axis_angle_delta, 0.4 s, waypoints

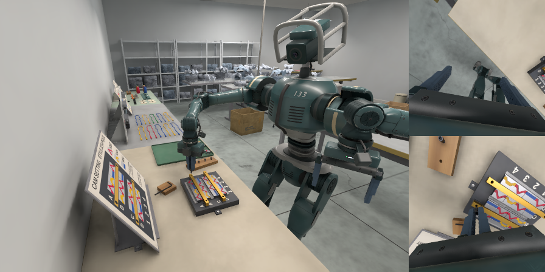R 490 -169 90, 0 1 -100, -58 82 0, 9. L 297 349 232, 0 0 -100, 39 -92 0, 110. Base. Camera 839 556 574, -46 -80 -38, -86 50 0

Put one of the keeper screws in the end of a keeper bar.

right position: 0.0 0.0 -0.5; rotation: 0.55 -0.82 0.13 0.2; gripper: 0.0
left position: 0.0 -0.1 0.0
base: 0.0 0.0 0.0
